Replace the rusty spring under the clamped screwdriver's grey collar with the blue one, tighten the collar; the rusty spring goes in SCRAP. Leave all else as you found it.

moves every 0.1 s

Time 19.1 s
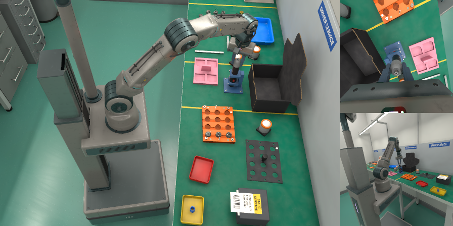C555 R584766509501600500404501528030e514683462

R499500499501443501500
R499500499501443501500
R499500500501444501500
R500500500501444501500
R500499500501443500500
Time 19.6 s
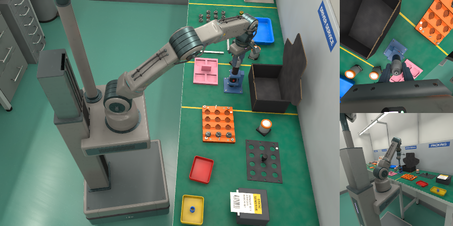C555 R584766509500600500427500432030e518686455

R500499500501443500500
R500498500501443500500
R500498500501443500500
R500497500501444500500e510511486
R500497500501445500500
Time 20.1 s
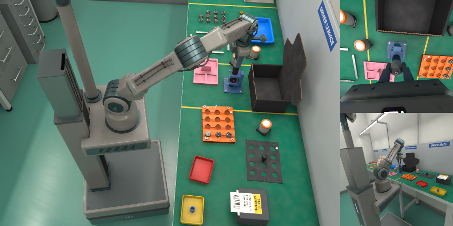C555 R584766509500600500520500402030e522691448

R500496500501453500500
R500496500501463500500
R500496500501479500500
hold
hold
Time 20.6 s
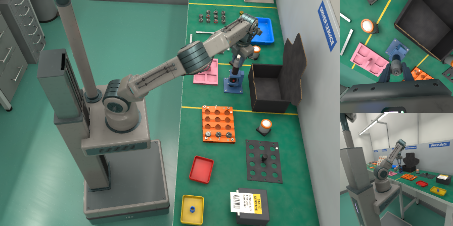C555 R584766509500600500561500421030e525694445

R500498500501500500512
R500499500501504500500
R499501500500523501500
R500502501500544501500
R500501500500555500500
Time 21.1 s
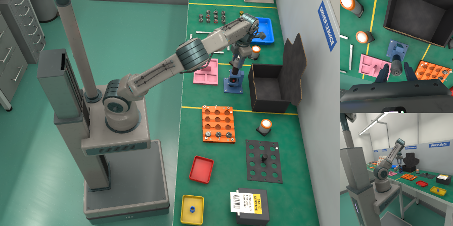C555 R584766509500600500523501403042e524692447

R499500499500556500500
R499500499499556501500
R500500501499557501500
R500500501499557500500e493493511
R500500499499557500500
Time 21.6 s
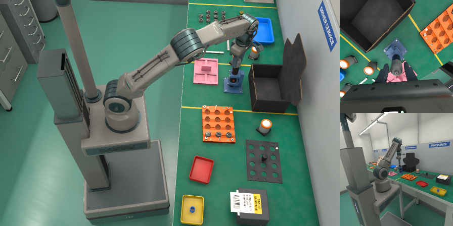C555 R584766509500600500428500430042e519687453

R500500499500556500500
R500500500500556500500
R499500500499557500500
R500500500499557501500
R500500500500556501500
